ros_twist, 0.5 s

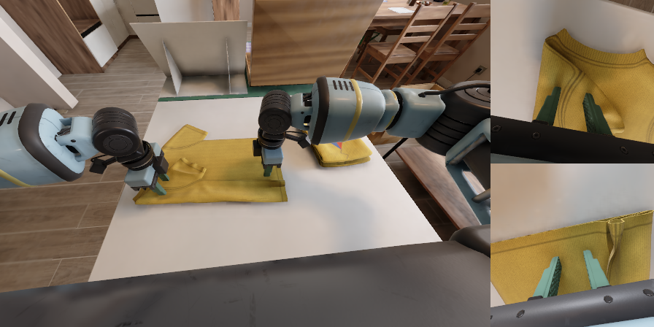R 491 -102 815, 0 0 -100, -100 2 0, 36. L 456 210 821, 0 -1 -100, 100 -2 0, 36. Base. Head -6 54. Camera 204 -7 1245, 58 -6 -81, -10 -100 0

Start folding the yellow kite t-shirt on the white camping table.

right_twist: {linear: {x: 0.000, y: 0.000, z: 0.000}, angular: {x: 0.00, y: 0.00, z: 0.00}}
right_gripper: {position: 0.036}
left_twist: {linear: {x: 0.079, y: -0.059, z: 0.055}, angular: {x: 0.02, y: -0.01, z: 0.00}}
left_gripper: {position: 0.036}
cmd_vel: {linear: {x: 0.000, y: 0.000}, angular: {z: 0.000}}
head: {pan: 0.00, tilt: 0.00}
